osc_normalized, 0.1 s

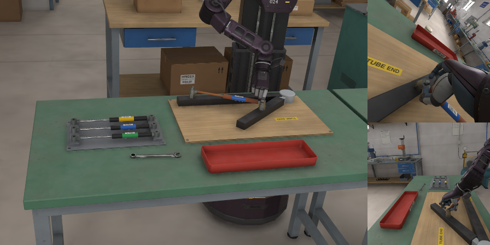R 528 -143 66, -1 1 -100, 98 -22 -1, 12, tips 15 22 90, 14 58 91, 5 36 57, -9 35 51, -18 34 45. Base. Camera 2115 -643 843, -87 11 -48, 9 99 6

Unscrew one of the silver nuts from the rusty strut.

[-0.005, 0.007, -0.002, 0.005, 0.009, -0.335, 0.70, 0.000, 0.000, 0.000, -0.001, -0.008, -0.001, 0.000, 0.000, 0.000, 0.000, 0.006, 0.006, 0.006, -0.010, 0.006, 0.000, 0.000, 0.000]
